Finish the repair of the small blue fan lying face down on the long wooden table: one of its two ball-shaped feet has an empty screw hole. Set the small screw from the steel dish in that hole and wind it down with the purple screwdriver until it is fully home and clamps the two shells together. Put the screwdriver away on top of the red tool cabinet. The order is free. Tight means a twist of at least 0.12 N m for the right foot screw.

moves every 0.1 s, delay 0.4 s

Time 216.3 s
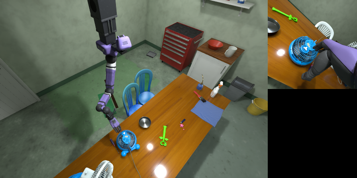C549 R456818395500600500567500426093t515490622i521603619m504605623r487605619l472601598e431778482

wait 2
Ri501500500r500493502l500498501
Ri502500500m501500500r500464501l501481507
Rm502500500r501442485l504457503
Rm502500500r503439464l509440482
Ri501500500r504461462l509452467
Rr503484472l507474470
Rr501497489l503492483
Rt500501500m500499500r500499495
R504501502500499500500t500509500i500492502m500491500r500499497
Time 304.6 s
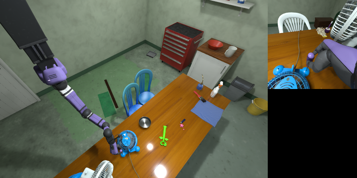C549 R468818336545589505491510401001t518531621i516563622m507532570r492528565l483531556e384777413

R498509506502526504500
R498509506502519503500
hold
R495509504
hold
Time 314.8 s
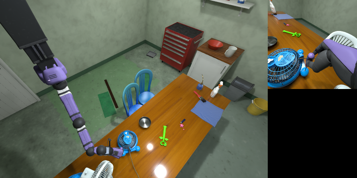C549 R471814338516590541592501462001t518531621i516563622m507532570r492528565l483531556e382754376

R498509499
R498508501
R497509503
R497509505
hold
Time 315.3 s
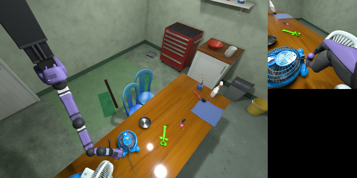C549 R470817337516590541592501462001t519531621i516563622m507532570r492528565l483531556e382753375

hold
R496509504501509501500
R495509503501518501500
R494509506502522502500
R495509505502522502500
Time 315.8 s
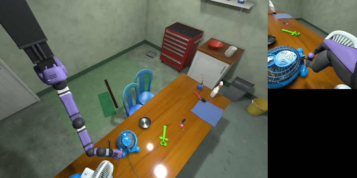C549 R470818336517590540592500462001t520531621i516563622m507532570r492528565l483531556e382753375

R495510505501524501500
R495510504502527502500
R495509505502530502500
R495509504502531503500
R495509506502529503500
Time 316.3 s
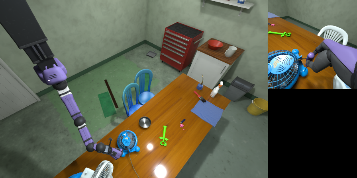C549 R469818336526590536578502438001t519531621i516563622m507532570r492528565l483531556e377768387

R497509505502527503500
R497509506501526502500
R498509506501525503500
R498509506501526503500
R499508506501528504500
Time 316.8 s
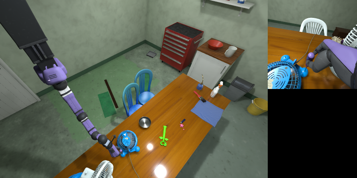C549 R468818335539589521538505408001t519531621i516563622m507532570r492528565l483531556e374779405

R498509507501529504500
R499509506501529504500
R498509506501527504500
R498508506501525504500
R498509506502524504500
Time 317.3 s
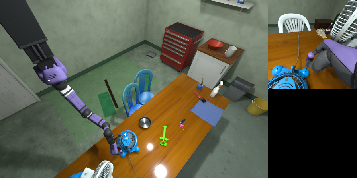C549 R468818335543590504492508401001t519531621i516563622m507532570r492528565l483531556e384777413

R499509505502524504500
R498509505502521503500
R497508505501512502500
R496508504501505502500
hold
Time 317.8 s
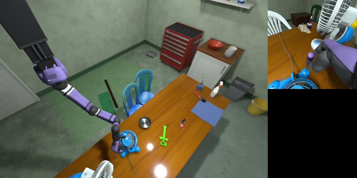C549 R468818336537592486448508415001t520531621i516563622m507532570r492528565l483531556e404764413

hold
R498505502501494500500
R499501500501489500500
R498497500500490500500
R501493502500493499500
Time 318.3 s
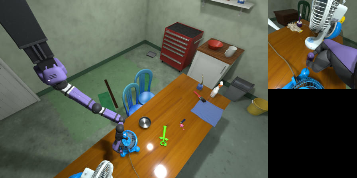C549 R468818336532593479432507427001t519531621i516563622m507532570r492528565l483531556e414752411

R502491504
R502490503
R503489502500499500500
R501489501500496500500
R500492499499485499500
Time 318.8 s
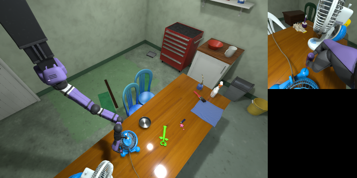C549 R468816337534593484443507418001t519531621i516563622m507532570r492528565l483531556e408759412

R499497498499474498500
R497500497499468498500
R500498497499469497500
R500498498499474497500
R499499500500479498500
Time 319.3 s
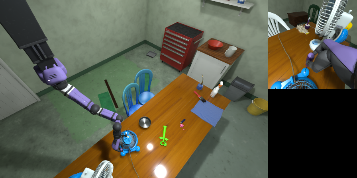C549 R470811338537592488451508413001t519531621i516563622m507532570r492528565l483531556e406762413

R500499499500481498500
R500499499500481497500
R500499499500481497500
R500500499500481498500
R501500499500481498500
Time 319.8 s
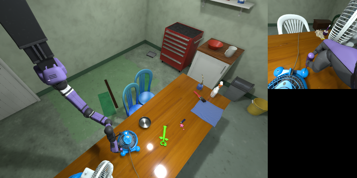C549 R469811337541591506499507400001t519531621i516563622m507532570r492528565l483531556e387776413

R500501500500480498500
R500500500500480498500
R501500499500480498500
R501500499501480498500
R501500499501479498500
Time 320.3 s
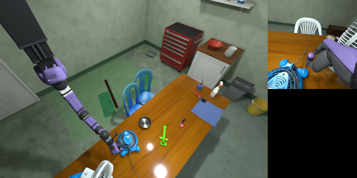C549 R470810337539590519532506406001t519531621i516563622m507532570r492528565l483531556e376779407

R502500500500476498500
R503500501499472498500
R503499502499471499500
R503498502498471499500
R502500502499480499500
